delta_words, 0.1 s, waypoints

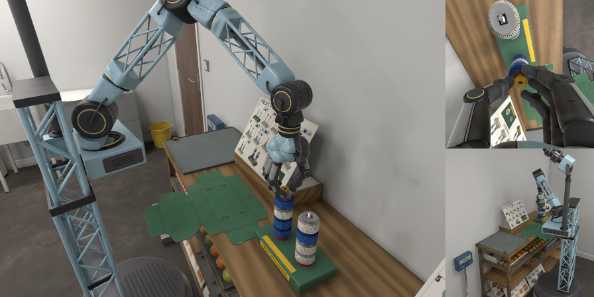R 168 499 709, 0 100 0, -99 0 -11, 27, tips 0 -23 176, 30 12 176, 0 27 179, -30 13 176. Base. Camera 740, -2 45 89, 100 5 0

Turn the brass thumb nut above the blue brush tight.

R away 1 ccw 9 open 5t500496500i500506501m500504499r500506501 B500500500
